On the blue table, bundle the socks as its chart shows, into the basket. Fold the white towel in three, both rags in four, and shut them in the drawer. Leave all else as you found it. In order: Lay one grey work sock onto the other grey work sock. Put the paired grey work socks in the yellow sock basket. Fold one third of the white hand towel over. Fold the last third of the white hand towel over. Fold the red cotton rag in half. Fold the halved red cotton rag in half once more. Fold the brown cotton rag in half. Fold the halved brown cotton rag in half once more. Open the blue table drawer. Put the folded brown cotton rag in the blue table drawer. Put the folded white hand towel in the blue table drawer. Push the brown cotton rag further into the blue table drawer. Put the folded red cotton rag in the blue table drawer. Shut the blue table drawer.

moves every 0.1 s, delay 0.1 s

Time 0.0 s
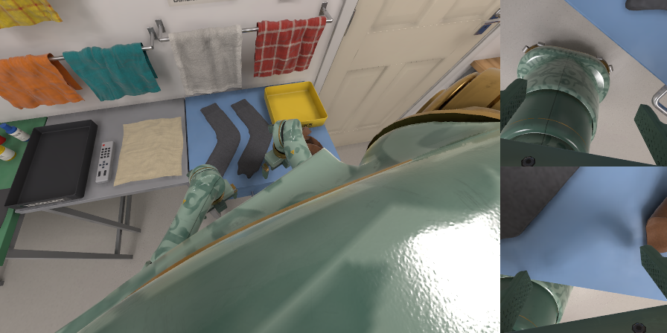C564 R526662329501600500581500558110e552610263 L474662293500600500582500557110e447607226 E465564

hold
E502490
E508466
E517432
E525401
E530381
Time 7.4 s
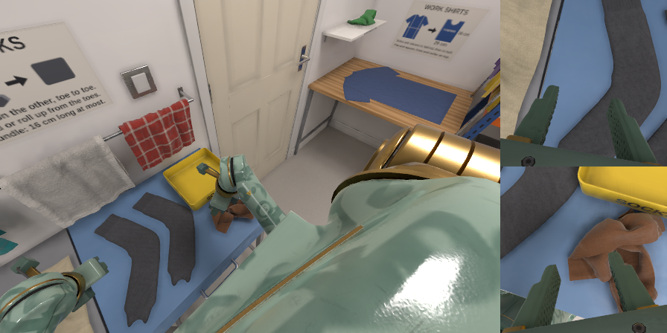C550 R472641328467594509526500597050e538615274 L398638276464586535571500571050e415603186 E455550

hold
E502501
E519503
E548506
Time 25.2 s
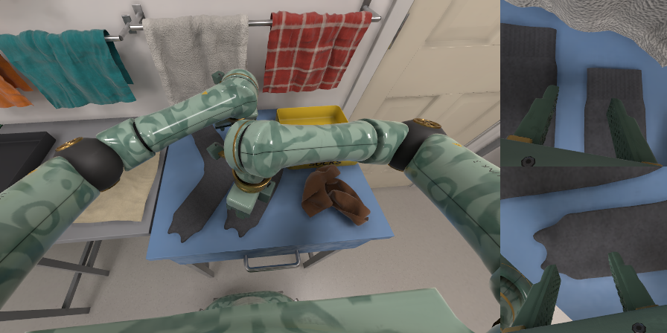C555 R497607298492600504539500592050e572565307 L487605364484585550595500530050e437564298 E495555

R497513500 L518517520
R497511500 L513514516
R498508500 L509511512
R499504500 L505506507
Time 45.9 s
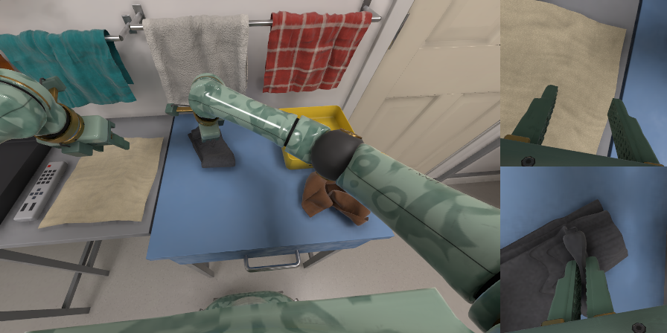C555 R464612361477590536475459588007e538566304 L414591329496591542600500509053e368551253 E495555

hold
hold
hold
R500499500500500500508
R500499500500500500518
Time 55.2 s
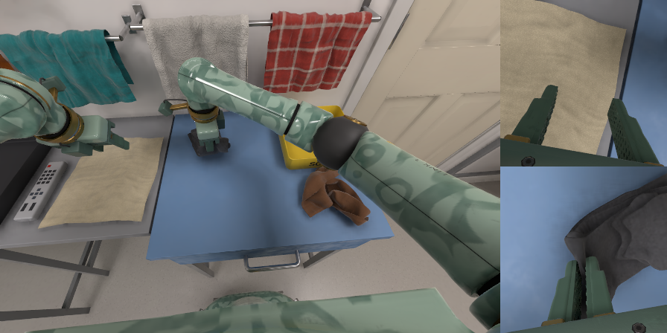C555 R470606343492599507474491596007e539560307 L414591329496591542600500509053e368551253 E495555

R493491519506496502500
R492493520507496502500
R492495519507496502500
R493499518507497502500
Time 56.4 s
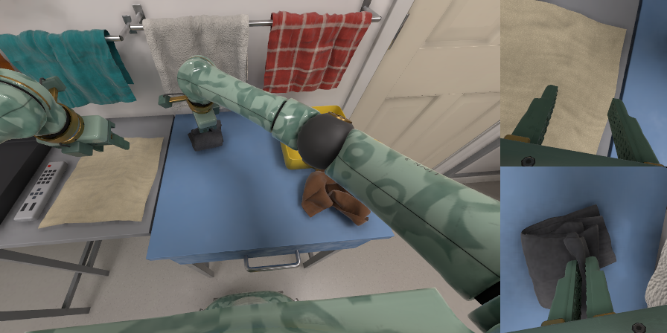C555 R463608364481594529462466586007e531558305 L414591329496591542600500509053e369551253 E495555

hold
R500500500
hold
hold
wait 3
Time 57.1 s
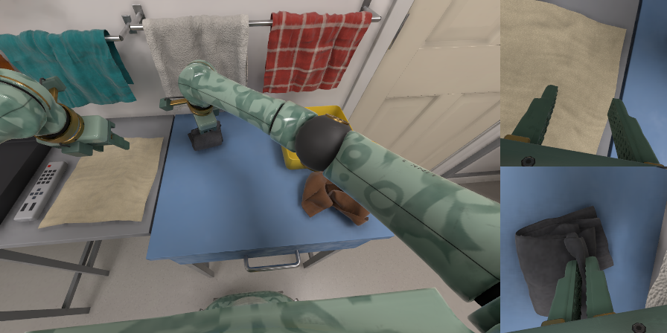C555 R462609365481593530461464585007e530558304 L414591329496591542600500509053e369551253 E495555

hold
R499504502
R498509504
hold
R500502501
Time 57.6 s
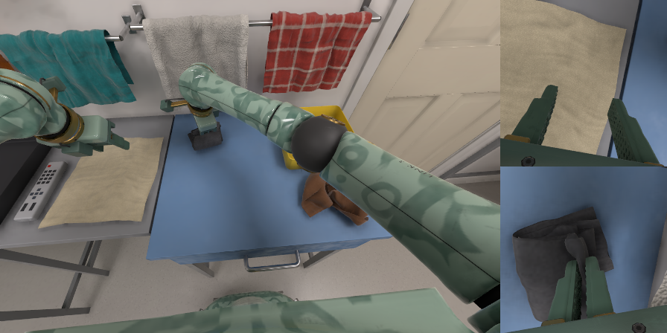C555 R461612366481593530461465585007e528558303 L414591329496591542600500509053e369551253 E495555

hold
hold
hold
R500500500500500500508
R499499501500500500518
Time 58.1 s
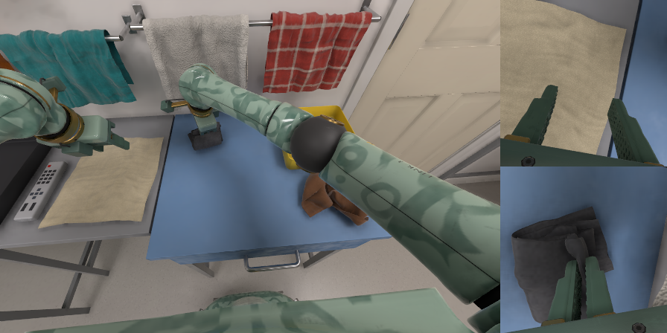C555 R461612366481593530461464585007e528558303 L414591329496591542600500509053e369551253 E495555

R499498502
R499498502500500500510
R499498502
hold
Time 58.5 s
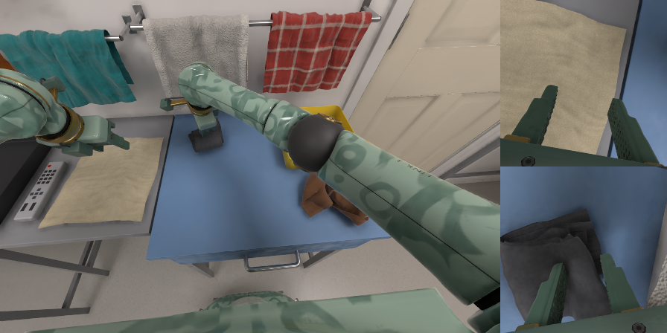C555 R461611367481593530461465585035e526556303 L414591329496591542600500509053e369551253 E495555

R500499501
hold
hold
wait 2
R501491498
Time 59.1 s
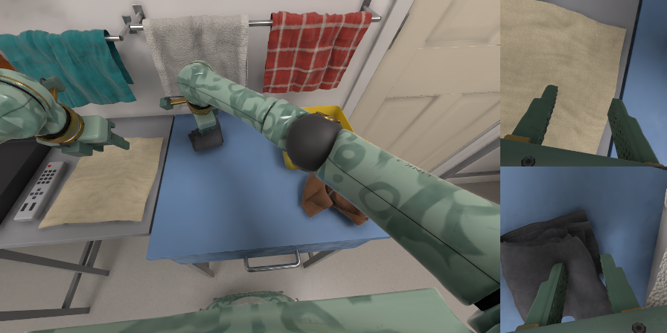C555 R461611367481593530461465585035e525556303 L414591329496591542600500509053e369551253 E495555

R502483495500500501540
R503476493500500501540
R505475491500501501540
R505480490498506502537
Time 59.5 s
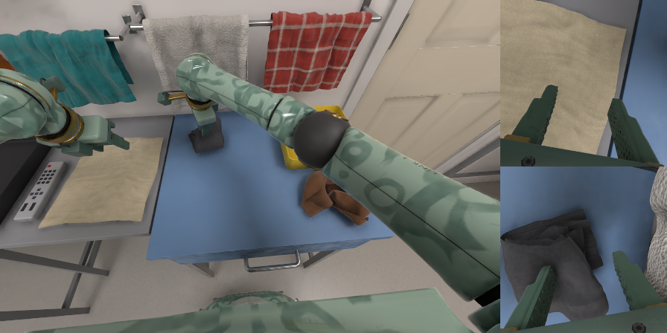C555 R462604365480593530461464585083e531556305 L414591329496591542600500509053e368551253 E495555

R505488489495511505500
R505492489494513506500
R505493489495514506500
R505493489495514506500
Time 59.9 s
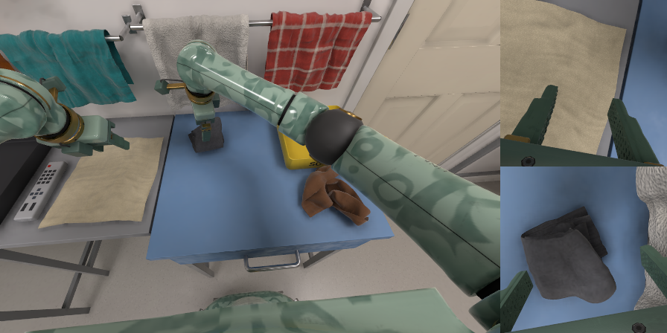C555 R464599361479593528475467591110e535557306 L414591329496591542600500509053e369551253 E495555

R505494489495514506500
R506494489495513506500
R506495490495513506500
R506495490494513507500
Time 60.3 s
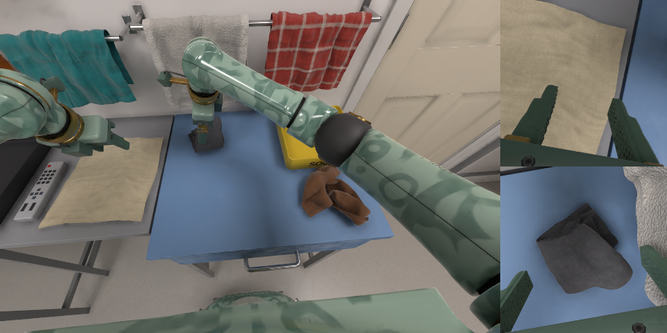C555 R466596357476593527499472596110e542560307 L414591329496591542600500509053e369551253 E495555

R506496490494514507500
R506496490495514506500
R506497491495514506500
R505497491495513506500
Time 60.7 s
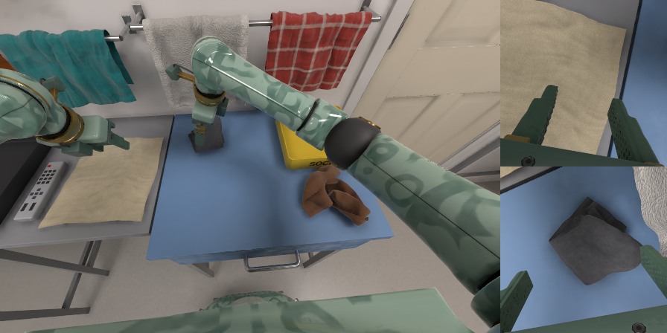C555 R468594353472593525521480596110e546563307 L414591329496591542600500509053e368551253 E495555

R506498491495513506500
R506498491495513506500
R507498491494513506500
R507498492495513506500
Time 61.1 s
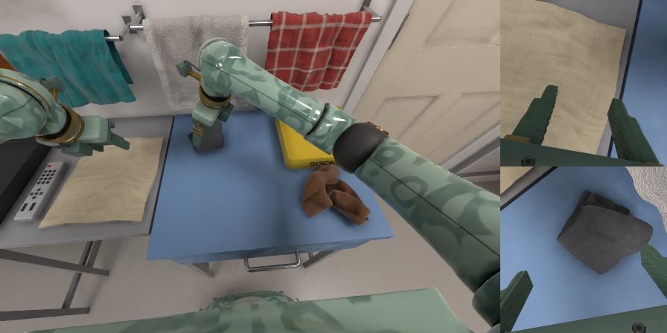C555 R470594349469592525539489591110e550565307 L414591329496591542600500509053e368551253 E495555

R506499493496512505500
R504499494496509504500
R503499496497506503500
R502500498498504502500
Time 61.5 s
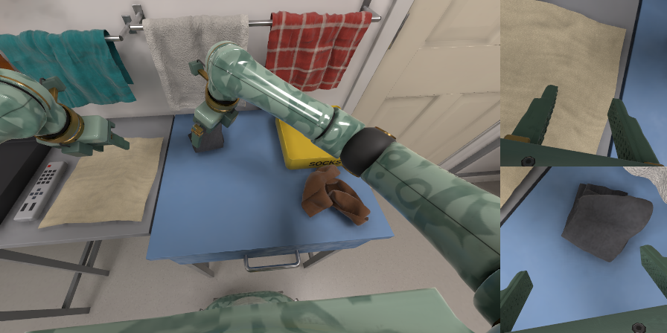C555 R473593347466591524554498584110e554567307 L414591329496591542600500509053e368551253 E495555

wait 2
R500499499
hold
R499499501500502500500
R496500504500505500500
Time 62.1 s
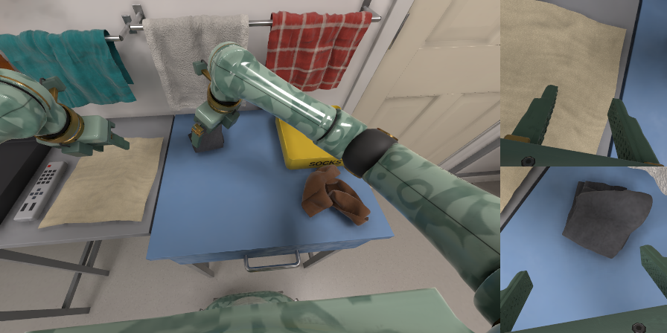C555 R473593346465591524557500582110e555568307 L414591329496591542600500509053e368551253 E495555

R494501506500509500500
R493502508500512499500
R492503509499513499500
R492504509499514499500
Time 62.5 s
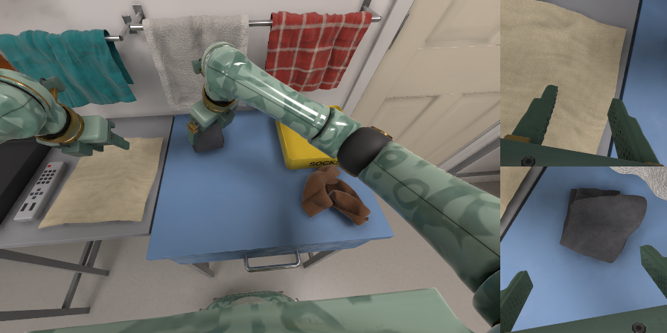C555 R471594349469591527566500575110e551566307 L414591329496591542600500509053e368551253 E495555

R493505508500514500500
R494507508500514500500
R495508508499515500500
R495509508499515499500
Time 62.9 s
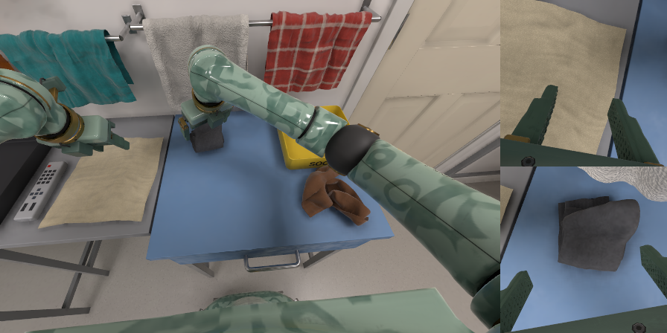C555 R468596352476592532580500560110e545565306 L414591329496591542600500509053e368551253 E495555

R496510508500514499500
R497512507500512499500
R498516506499510500500
R498519506499508500500
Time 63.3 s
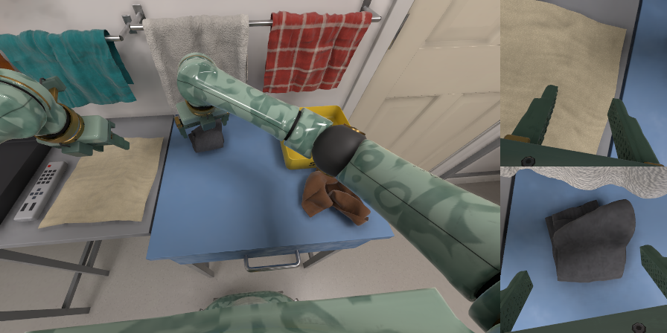C555 R466601356484592535591500542110e539564305 L414591329496591542600500509053e369551253 E495555

R498518504499506500500
R499514503500504500500
R500507501500502500500
R500502500
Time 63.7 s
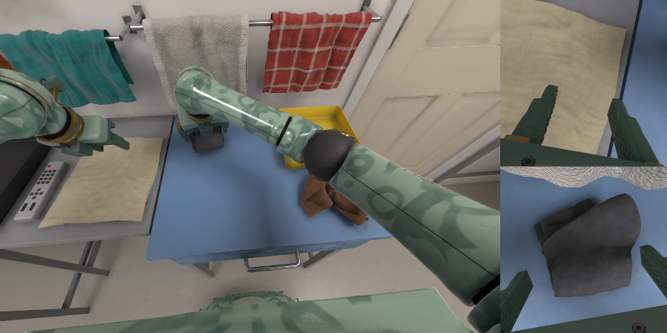C555 R465608358487593535594500533110e535565303 L414591329496591542600500509053e369551253 E495555

hold
hold
R500501500
R500505501
R500509503
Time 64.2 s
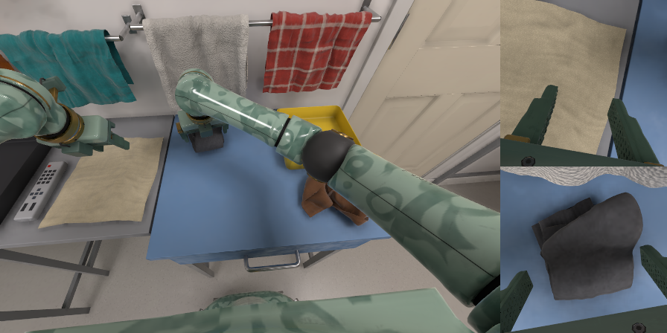C555 R465609358488593535594500533110e534565303 L414591329496591542600500509053e369551253 E495555

R500512504
R500514504
R500514504
R500511503
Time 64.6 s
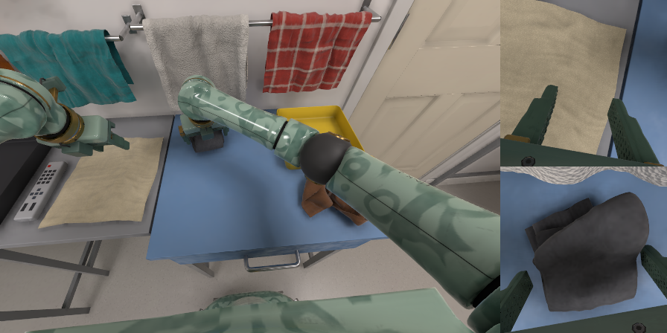C555 R465614360488593535594500533110e533566302 L414591329496591542600500509053e369551253 E495555

R499507501
R500503500
hold
hold
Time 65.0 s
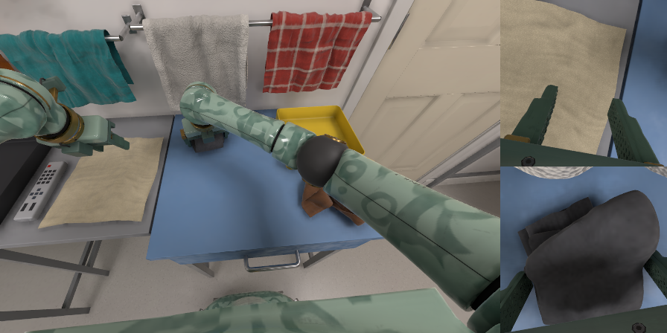C555 R465618361488593535594500533110e532567301 L414591329496591542600500509053e369551253 E495555

hold
R500499500500500500497
hold
R500499500500500500497
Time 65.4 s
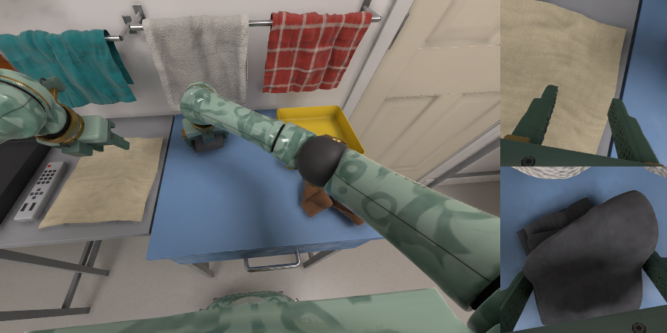C555 R465618361488593535594500533107e532567301 L414591329496591542600500509053e369551253 E495555

hold
R500500499500500500497
hold
R500499500500500500497
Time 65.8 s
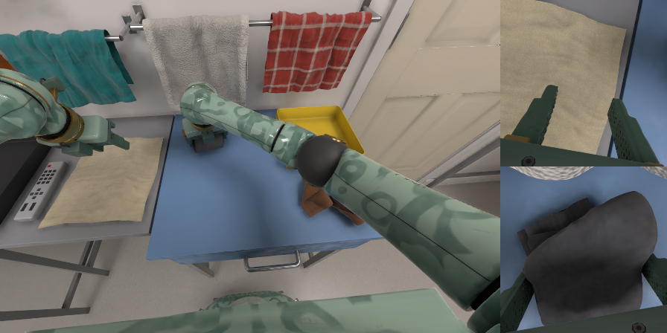C555 R465618361488593535594500533101e532567301 L414591329496591542600500509053e369551253 E495555

R500499500
R500499500500500500497
R501500499
hold
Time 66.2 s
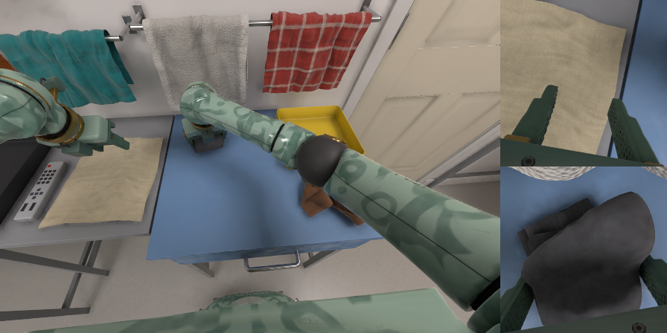C555 R465618361488593535594500533095e532566301 L414591329496591542600500509053e369551253 E495555

hold
hold
R500499500500500500497
hold
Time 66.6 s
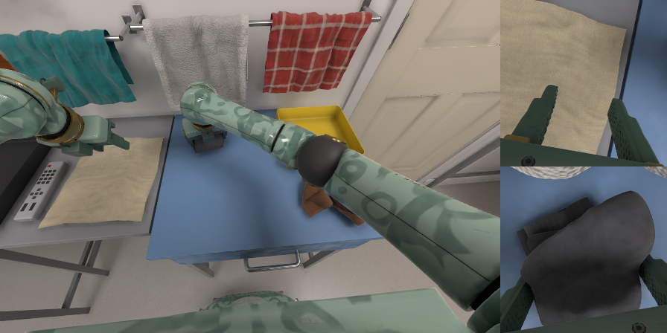C555 R465618361488593535594500533092e532567301 L414591329496591542600500509053e369551253 E495555

R500499500500500500497
hold
R500499499501500500497
hold
